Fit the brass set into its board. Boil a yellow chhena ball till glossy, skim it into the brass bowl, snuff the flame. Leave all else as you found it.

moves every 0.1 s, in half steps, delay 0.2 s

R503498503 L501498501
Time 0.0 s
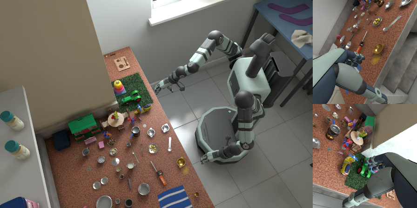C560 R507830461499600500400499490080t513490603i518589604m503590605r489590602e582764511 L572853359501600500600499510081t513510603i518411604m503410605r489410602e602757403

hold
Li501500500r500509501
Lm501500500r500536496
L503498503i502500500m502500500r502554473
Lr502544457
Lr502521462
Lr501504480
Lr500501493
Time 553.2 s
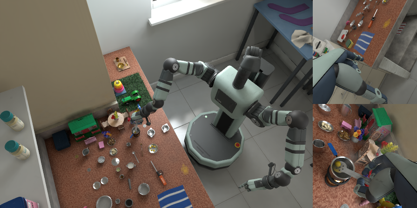C560 R461867424497598480401500517003t515527591i516548591m505537558r492534552e516779476 L617841318500600500600500510061t512510603i513411604m505463562r492466555e656756374

R503502508476500504500
R501500507476500504500
R501498507476500504500
R503496508476500504500
R501488513482500502500
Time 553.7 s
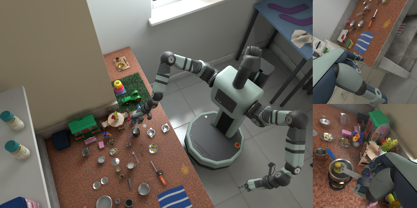C560 R461867425493591458401500517003t515527591i516548591m505537558r492534552e512782490 L617841318500600500600500510061t512510603i513411604m505463562r492466555e656756374

R503482514489500500500
R504486510
R501494504499500501500
hold
hold
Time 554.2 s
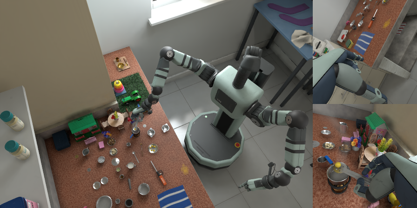C560 R462864427492584446401501517003t515527591i516548591m505537558r492534552e512783500 L617841318500600500600500510061t512510603i513411604m505463562r492466555e656756374

R501472504
R501444510500502500500
R500434525500506500500
R496440544500508500500
R492460565500512500500
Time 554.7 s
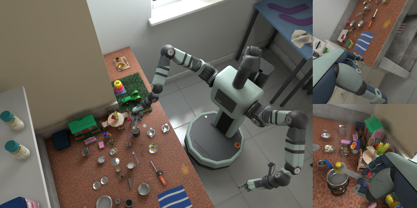C560 R461858427491584446402501517003t515527591i516548591m505537558r492534552e514780502 L617841318500600500600500510061t512510603i513411604m505463562r492466555e656756374

R491478581500514500500
R492490588501516499500e514516565
R492496588501516499500e514522565
R491500589500518500500
R492500588500518500500
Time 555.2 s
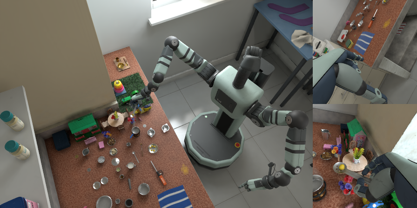C560 R459849445485584448404501528003t515527591i516548591m505537558r492534552e519779517 L617841318500600500600500510061t512510603i513411604m505463562r492466555e656756374

R493500575500514500500e516532555
R493498561500512500500e500574559
R493500558501510499500e489618559
R493500569501512499500e493636552
R493500581501516501500
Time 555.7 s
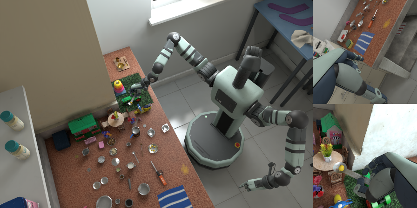C560 R456849466478584450409501542003t515527591i516548591m505537558r492534552e523791535 L617841318500600500600500510061t512510603i513411604m505463562r492466555e656756374

R495500565501514501500
R497498540500508500500
R499496524500506500500
R500498523
R499498524501504501500e506508506
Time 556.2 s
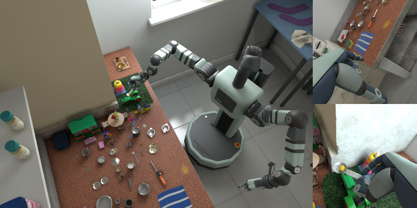C560 R454849483473584452414502551003t515527591i516548591m505537558r492534552e523818544 L617841318500600500600500510061t512510603i513411604m505463562r492466555e656756374

R499500524501506501500e509492508 Le499500496
R500498523e507492507
R499498530500506500500e509502508
R496496552500510500500e517506517
R493498572500514500500e526508522
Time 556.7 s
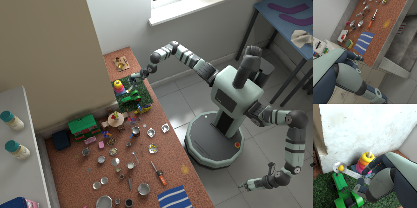C560 R453849489471584454416501554003t515527591i516548591m505537558r492534552e525821546 L617841318500600500600500510061t512510603i513411604m505463562r492466555e656756374

R492498582500516500500i500498500e527508521
R492498585500516500500e527516521
R492498588500516500500e528508520
R492498588500518500500e528498520
R492498588501518501500e530492521
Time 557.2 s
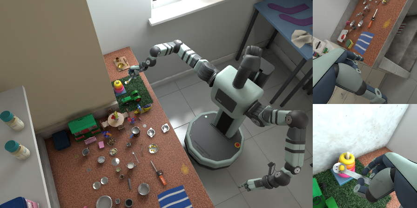C560 R451849508466584458424502564003t515527591i516548592m505537558r492534552e532824551 L617841318500600500600500510061t512510603i513411604m505463562r492466555e656756374

R492498588501518501500e528488520
R492498588500516500500e524494515
R491498589500516500500e517500508
R491498589500518500500e513500507
R492500588503518500500
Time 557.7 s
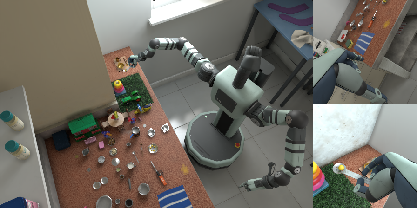C560 R448849532460584464435502576003t515527591i516548592m505537558r492534552e540822557 L617841318500600500600500510061t512510603i513411604m505463562r492466555e656756374

R492504585503516500500
R492512585500516500500
R493528581500516500500
R493542572501514501500
R495558557501512501500
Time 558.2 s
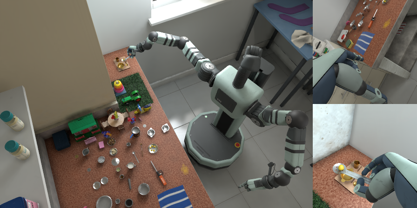C560 R444851556456585471447502585003t515527591i516548592m505537558r492534552e542822558 L617841318500600500600500510061t512510603i513411604m505463562r492466555e656756374

R499572541500508500500
R502576524500506500500
R503570511
R503544503
R503514500
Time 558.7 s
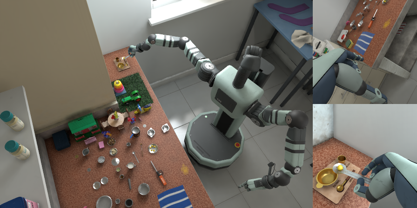C560 R443868570454585475456502590003t515527591i516548592m505537558r492534552e544824559 L617841318500600500600500510061t512510603i513411604m505463562r492466555e656756374

R503500500
hold
R501498499
R491506492
R482514482501502501500
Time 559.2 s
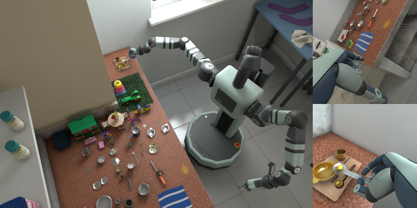C560 R443874570453585476456502590003t515527591i516548592m505537558r492534552e545825559 L617841318500600500600500510061t512510603i513411604m505463562r492466555e656756374

R477514477503504497500
R480512480506502491500
R484504487510500482500
R491494494514500474500i500497498
R493490496514500472500
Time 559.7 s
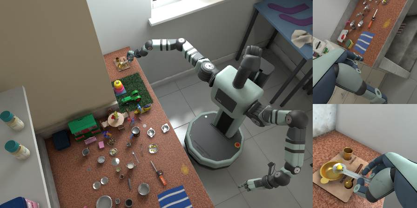C560 R438877566455587478457501590003t515527591i516548592m505537558r492534552e538824555 L617841318500600500600500510061t512510603i513411604m505463562r492466555e656756374

R493490496515500470500
R493490496515500470500
R493488496514502472500
R496488496511502474500
R496490496511500477500
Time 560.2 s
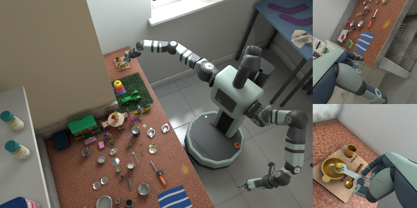C560 R436876565480597490457500590003t515526591i515548592m505537558r492534552e522819543 L617841318500600500600500510061t512510603i513411604m505463562r492466555e656756374

R486480497511498486500e446494404
R482472499511498494500e461498425
R500492500507500490500e480500452
R510508499504502484500e490500476
R507508499503502486500e499500490
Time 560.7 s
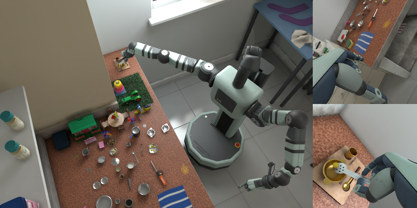C560 R432872565496600500456498590003t515526591i515548592m505537558r492534552e508816521 L617841318500600500600500510061t512510603i513411604m505463562r492466555e656756374

R501500499504502487500e500504500
R496492496507500487500
R499492496507500487500
R503496497503500492500
hold
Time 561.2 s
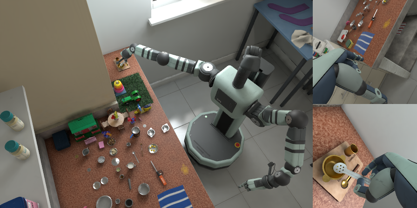C560 R433873564510599505458500591003t515526591i515548592m505537558r492534552e507816518 L617841318500600500600500510061t512510603i513411604m505463562r492466555e656756374

hold
R503494500t499502499
R506484503e506502514
R510472504e510502527
R511466506
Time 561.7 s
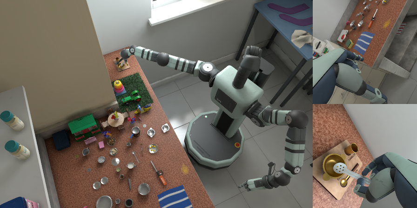C560 R434873564514599506458500591003t515526591i515548592m505537558r492534552e507816517 L617841318500600500600500510061t512510603i513411604m505463562r492466555e656756374

R508464503
R507476501
hold
hold
hold
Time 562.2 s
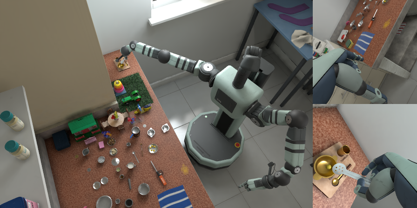C560 R435866565513599506458500591003t514526591i515548592m505537558r492534552e509815522 L617841318500600500600500510061t512510603i513411604m505463562r492466555e656756374

hold
hold
R503496497
R504496496
hold
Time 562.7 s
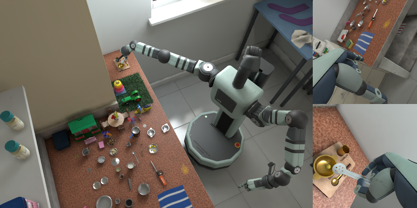C560 R435866565513599506458500591003t514526591i515548592m505537558r492534552e509815522 L617841318500600500600500510061t512510603i513411604m505463562r492466555e656756374

hold
R507492496497490506500
R513486490492480511500
R523484486487474513500
R525482483485472513500
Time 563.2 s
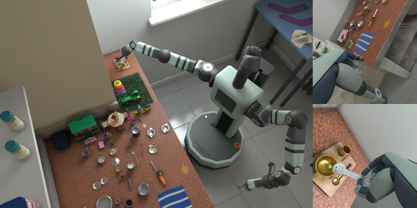C560 R435865564511599506455500589003t514526591i515548592m505537558r492534552e510815524 L617841318500600500600500510061t512510603i513411604m505463562r492466555e656756374

R527482481485470513500
R527482481485468513500
R527482481485468513500
R523482480485468516500
R521482476485466516500e560494551
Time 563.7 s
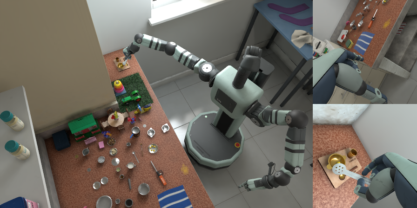C560 R440861560499600495433503574003t514526591i515548592m505536558r492534552e522817542 L617841318500600500600500510061t512510603i513411604m505463562r492466555e656756374

R521482470485466513500
R520484463485466513500
R520484457487466513500
R518484450489466511500
R515484442489464511500
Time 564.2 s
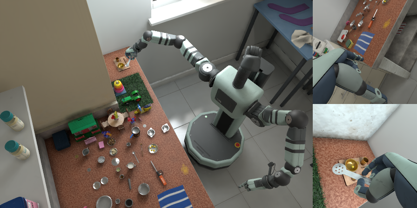C560 R445857552490598480413501549003t514526591i515548592m505536558r492534552e537815555 L617841318500600500600500510061t512510603i513411604m505463562r492466555e656756374

R514486438489464511500
R514486435489464511500
R514486432489464509500
R517488429490466510500
R519488421490466510500
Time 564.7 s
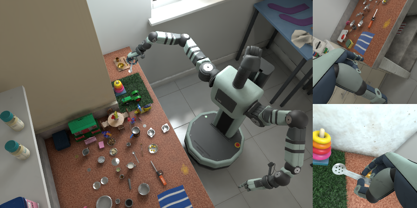C560 R449853536488594467402494518003t514526591i515548592m505536558r492534552e544817559 L617841318500600500600500510061t512510603i513411604m505463562r492466555e656756374

R525488412492466509500
R531488404496470507500
R536492401497476506500
R539496401499482504500
R542498401503488503500
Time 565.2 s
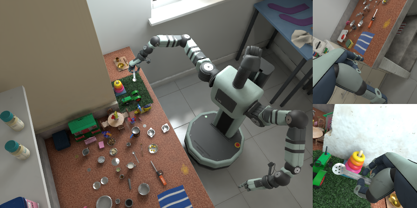C560 R455850513493591458402487488003t514526591i515548592m505536558r492534552e545819559 L617841318500600500600500510061t512510603i513411604m505463562r492466555e656756374

R546500402506496500500
R550504404508502497500
R552506405511504497500t501503499i500498499
R552506405511506497500
R552506405511510497500
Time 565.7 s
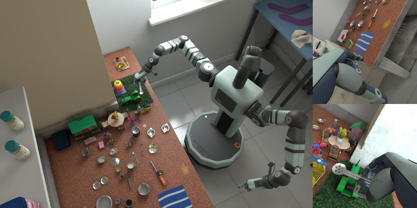C560 R467850486495592461403486479003t514526591i515548592m505536558r492534552e540819557 L617841318500600500600500510061t512510603i513411604m505463562r492466555e656756374

R549506411511510497500
R534502438508506497500
R517500469
R511500483501502499500
R514502483e483488477
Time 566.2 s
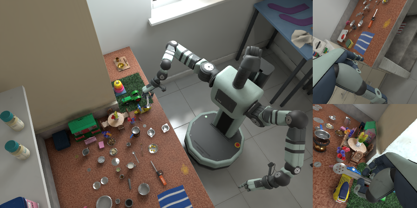C560 R479852463495595471402490485003t515526591i515548592m505536558r492534552e521816542 L617842318500600500600500510061t512510603i513411604m505463562r492466555e656756374

R513502482501500499500e487476482 Le497496494
R510500484503502500500e491470483
R507498487e491474483
R510498487503502500500e489478480
R511500486e489478477
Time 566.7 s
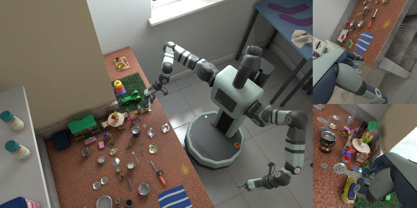C560 R482853458496596472401491486003t515526591i515548592m505536558r492534552e518812537 L617842318500600500600500510061t512510603i513411604m505463562r492466555e656756374

R510502484501502499500e489478477
R510500484501502499500e490478476
R518502470504504499500e483456455
R535504439507506499500e474418404
R548504412511508497500e478388357
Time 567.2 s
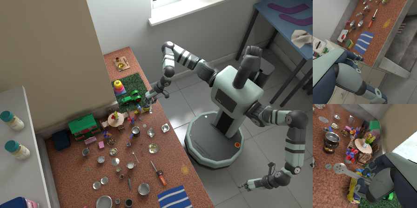C560 R484853454496597474401492488003t515526591i515548592m505536558r492534552e515806531 L617841318500600500600500510061t512510603i513411604m505463562r492466555e656756374

R552506402514510497500e499384333
R553506404513510499500e527396330
R553506406511510497500e550416336
R552504408511510497500e567434344
R550506406511510497500e580452354
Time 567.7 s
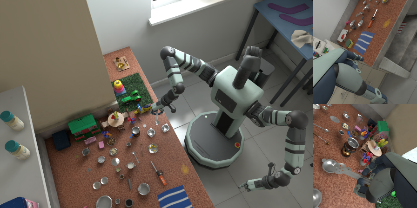C560 R496855432497599484400496495003t515526591i515548592m505536558r492534552e514780495 L617842318500600500600500510061t512510603i513411604m505463562r492466555e656756374

R552508405511510497500e588472365
R550514406511508497500e580498379
R546532416510508496500e572520391
R538560433507506496500e550542404
R525576457504504499500
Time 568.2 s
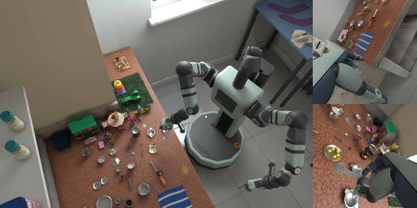C560 R510858406498600496400499504003t515526591i515548592m505536558r492534552e535769457 L617842318500600500600500510061t512510603i513411604m505463562r492466555e656756374

R513578482
R503568500e484554470
R501550510e480540486
R501536513
R501528513
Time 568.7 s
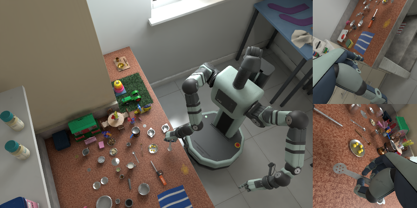C560 R516877396500600500400500508003t515526591i515548592m505536558r492534552e540782439 L617842318500600500600500510061t512510603i513411604m505463562r492466555e656756375

R501526513
R500524511
R501524510
R501522507
R501514504t500501499i500499499
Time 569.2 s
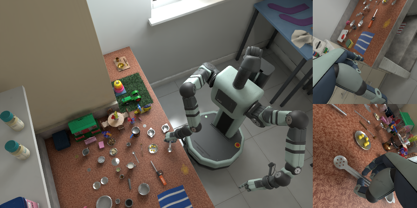C560 R516885398500600500400500508003t515526591i515548592m505536558r492534552e538787437 L617841318500600500600500510061t512510603i513411604m505463562r492466555e656756375

R500506503t500501500i500499500
Rt500499500i500501500
hold
Rt500498500i500502500
Rt500496500i499506500m500500502r500500501
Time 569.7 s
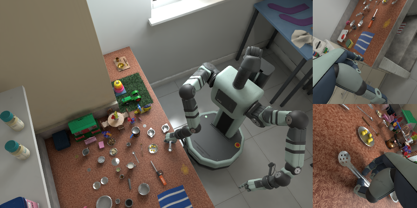C560 R516889399500600500400500508003t515526591i515548592m505536558r492534552e538790436 L617841318500600500600500510061t512510603i513411604m505463562r492466555e656756375

Rt500494501i499508500r500500502
Rt500497500r500500503
Rm500500502
Rm500500503
hold
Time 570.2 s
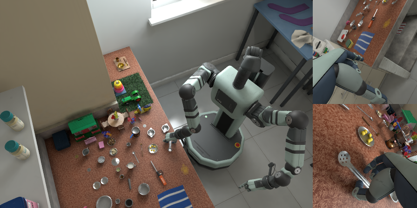C560 R516889399500600500400500508012t515521591i514556592m505536560r492534554e538790436 L617841318500600500600500510061t512510603i513411604m505463562r492466555e656756375

hold
hold
hold
R499500504
R497500506
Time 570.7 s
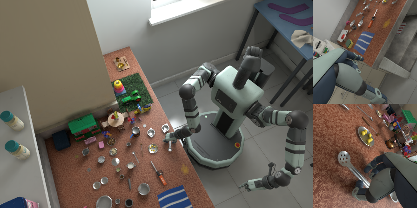C560 R516889399500600500400500508012t515522591i514557592m505536562r492534555e538790436 L617841318500600500600500510061t512510603i513411604m505463562r492466555e656756375

hold
hold
hold
hold
hold
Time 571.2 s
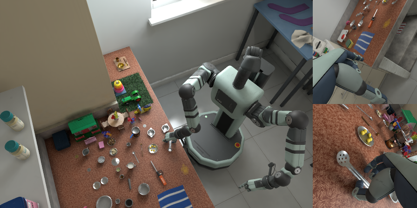C560 R515889399500600500400500508012t515522591i514557592m505536562r492534555e537790437 L617841318500600500600500510061t512510603i513411604m505463562r492466555e656756375

hold
hold
hold
hold
hold
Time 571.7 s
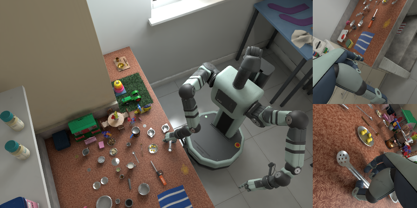C560 R515889399500600500400500508012t515522591i514557592m505536562r492534555e537790437 L617841318500600500600500510061t512510603i513411604m505463562r492466555e656756375

hold
hold
R500474503500498500500 L483502503503498500500t500493501i500503501e483502492
R500450500499496501500 L462504504506494503500t500491499i500506502e463504486
R499440496497490506500 L435508506510490504500t500488494i500509499e439508479
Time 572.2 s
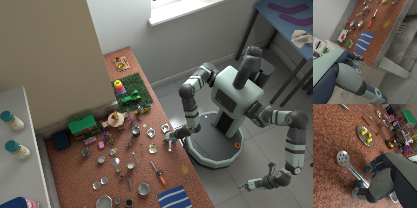C560 R515889399500600500400500508012t515522591i514557592m505536562r492534555e537790437 L617841318500600500600500510061t512510603i513411604m505463562r492466555e656756375

R499442493496482510500 L414514508514486506500t500488489i500510495e425514476
R496454487493474513500 L404516509516484507500t500489488i500510490e435518475
R496470484493468516500 L402516510516484507500t501490492i500509488
R496482484493466516500 L404514509516484507500t501490496i500509491
R499490484493466516500 L402516508516484507500t501490498i501510495
